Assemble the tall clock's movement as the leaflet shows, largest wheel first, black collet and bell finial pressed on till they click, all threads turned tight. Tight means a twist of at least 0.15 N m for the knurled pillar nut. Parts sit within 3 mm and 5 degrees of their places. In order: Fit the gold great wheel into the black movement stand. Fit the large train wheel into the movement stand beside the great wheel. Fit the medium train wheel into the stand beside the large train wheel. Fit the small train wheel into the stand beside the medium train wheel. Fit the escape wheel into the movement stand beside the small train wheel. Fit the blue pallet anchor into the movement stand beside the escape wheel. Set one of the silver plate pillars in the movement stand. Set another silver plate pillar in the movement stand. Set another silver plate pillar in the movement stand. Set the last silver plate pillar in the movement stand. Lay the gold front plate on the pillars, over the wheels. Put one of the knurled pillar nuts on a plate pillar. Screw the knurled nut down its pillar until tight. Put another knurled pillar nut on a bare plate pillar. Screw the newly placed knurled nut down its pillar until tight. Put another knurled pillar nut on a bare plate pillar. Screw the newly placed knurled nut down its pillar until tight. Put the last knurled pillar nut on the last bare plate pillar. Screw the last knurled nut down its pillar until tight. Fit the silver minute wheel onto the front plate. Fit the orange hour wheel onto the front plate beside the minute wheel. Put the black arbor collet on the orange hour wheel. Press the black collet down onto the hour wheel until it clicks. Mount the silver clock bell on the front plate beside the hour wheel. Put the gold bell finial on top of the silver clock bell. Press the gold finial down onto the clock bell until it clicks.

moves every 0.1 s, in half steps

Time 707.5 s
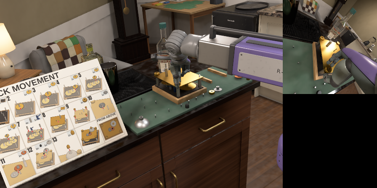C527 R521626515500600499511501599030t514525622i524570622m506570623r491531578l482532569e541578471

hold
Rt501501500i500501500m500499500
R502498498t501505500i500498500m500495500l500500501
Rt500508500i500494500m500492500
Rt500504500i500491500m500495500
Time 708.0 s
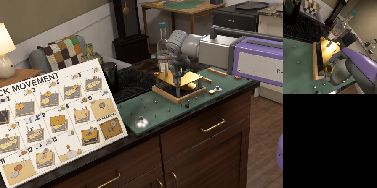C527 R521626515500600500510500600021t515530622i524566623m506565623r491532578l482532570e542578471

Rt500500501i500492500
Rt501510496i499499499m500494497r500499498l501500499
Rt503523491i498495498m499488495r500499496l501499496
Rt503527488i498492497m499486494l502499496
Rt503525489r500499496l502499496
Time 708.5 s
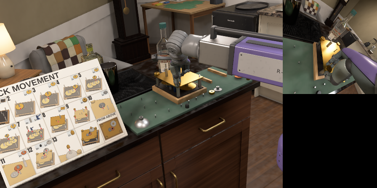C527 R521626515500600500510500600017t515532621i523563622m506564623r491531575l483531566e542578471

Rt504528487i499488496m500483493r500499496l502500496
Rt503526489r500499496l501499496
Ri499489497m499484494r500499496l501499496
R502498500500504502500i498490497r500499496l500500496
R502498500500522502500r500499496
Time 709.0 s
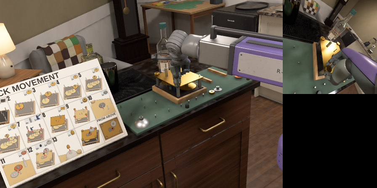C527 R521626515500600500512500599016t515532621i524563622m506564623r492529570l484530559e542578471

R502498500500542500500r500499496
R502498500500554500500r500500496l500501498
R502498500500556500500t504530486i498488497m500482492r500500496
R502498498500556500500t505533483i498486495m500480490
R502498498498556498500t506536480i498484495m499478489r500500497
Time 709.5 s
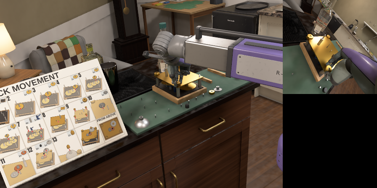C527 R521626515500600500555500584016t513532621i524562622m509565623r492528565l483531557e531578474

R502498498498556500500
R502498498500556500500t508533483i497487496m496479490
R502498498500556500500t508526489i497492498m496482492r500500498
R502498498498552500500t509529486i497490497m496480491
R502498498498534500500t509532484i497487496m496478490
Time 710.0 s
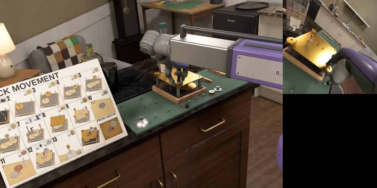C527 R521626515500600500586500550016t513533621i524563622m508565623r492528564l483531556e520577482

Rt510535481i497485495m497477488
R504498499500504500500t510534482m498477489
Rm501479490
Rt508534481i497483494m502482491
R502498498t504519493i498491498m501491496r500500499
Rt499500500i500501500m500501500r500500501
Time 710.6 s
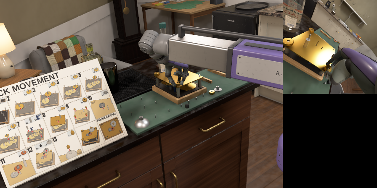C527 R521626515500600500588500548016t514533621i524564623m503562623r492528564l483531556e519577483

Rt499500500r499500500
Rt500499500r500500499
Ri499500500m500500499r500500499
Rt501499500i500501500m500501500r501500500
Rt500495499i500505500m500505500r500500501l500500501
Rt501491499i500509500m501509500r499501505l500499505
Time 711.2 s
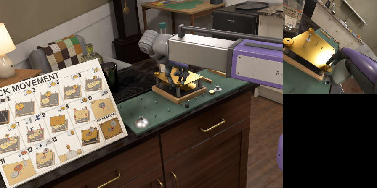C527 R521626515500600500588500547025t514528621i524569623m503567623r492528566l483531557e519577483

Rt501493500m502507500r499501506l500500509
Rt501497501i500503500m502503500l499501510
Ri500499500m502500500r500501503
Ri500498500r500501503
Rt500501500i500498500r500501503
Rr500501503l501501502
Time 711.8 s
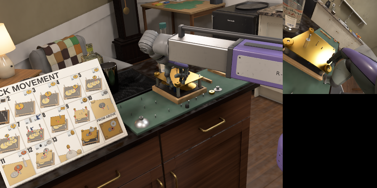C527 R521626515500600500588500547034t515523622i524572623m506572623r492531576l482532568e519577483

Rr500501503
R502498500500494500500t500502500m500499500l501500503
R502498500500466500500t500503499l500500502
R502498498500434500500t501512497i499495500m500495499r500499498l500500499
R505498497500418500500t500500501i500498500m500499500r499500500l500500501
R504498499500422500500t500506499i499497500m500497500r500500499l501500500
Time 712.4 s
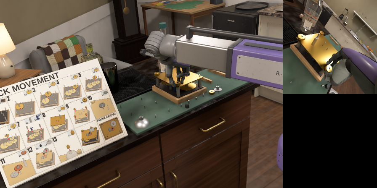C527 R521626515500600499565500576024t516530621i523569623m506569622r491531577l482532569e526578476

R504496501502448502500t499495501i500501500m500502501r500500501l500500502
hold
R502498498t500495501
Rt500501500i500499500m500498500
R502498498500500500500t500505500i500495500m500495500
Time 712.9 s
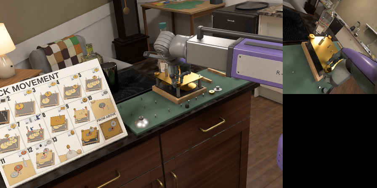C527 R521626515500600500546500589029t515526622i523569623m506570623r491531579l482532571e532578473

Ri500492500m500495500r500500499
Rt500504500i500496500m500495500
Rt500504500i500497500m500495500
Rt501506498i500496499m500496498l501500500
Rt502520492i498488497m500490495r500499496l501500497
Rt503527488i498485496m499486494l502499496
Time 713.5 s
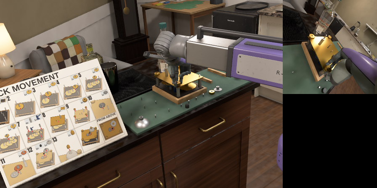C527 R521626515500600500546500589017t515532621i524563623m506564623r492531577l482532569e532578473

Rm499487494r500499496
Ri498485496m500486494r500499496l502500496
Rm500486494r500499496l502499496
Rr500499496l501499496
R502498500500502500500r500499496l501499496
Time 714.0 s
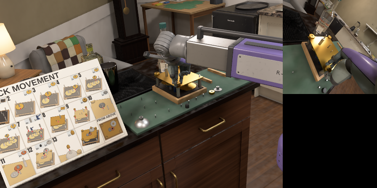C527 R521626515500600500546500589016t514532621i525562623m506564622r492529571l484530562e532578473

R502498500500516500500
R502498498500532500500t504523490i497488497m500488495r500499496l500500498
R502498498500542500500t505522491r500499496l500500498
R502498498500542500500t506523491r500499496l500501498
R502498498500542500500t507525489i497487496m499485494
